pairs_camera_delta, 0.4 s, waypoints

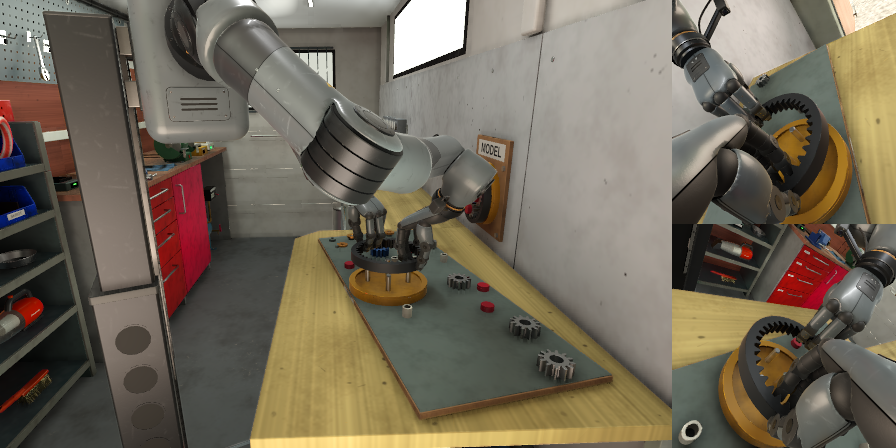R 166 79 838, 1 96 29, -63 -22 74, 13, tips 17 33 123, 25 63 124, 6 63 124, -13 42 57. L 69 46 950, 3 96 29, -63 -21 75, 12, tips 16 -33 123, 25 -62 125, 6 -61 125, -14 -43 57. Base. Camera 1278, -2 -96 -29

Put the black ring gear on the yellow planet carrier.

R: position x=-3 y=+3 z=+8 rotation rx=+0.2 ry=+0.2 rz=+0.0 grip=-13 thumb thumb_x=+4 thumb_y=+28 thumb_z=-13 index index_x=-1 index_y=-15 index_z=-6 middle middle_x=+0 middle_y=-14 middle_z=-7 ring ring_x=+0 ring_y=+0 ring_z=+0 | L: position x=-4 y=+4 z=+7 rotation rx=+0.1 ry=+0.0 rz=+0.1 grip=-12 thumb thumb_x=+5 thumb_y=-29 thumb_z=-13 index index_x=-1 index_y=+17 index_z=-6 middle middle_x=+0 middle_y=+13 middle_z=-7 ring ring_x=+0 ring_y=+0 ring_z=+0 | base forward=+0 left=+0 turn_left=+0.0
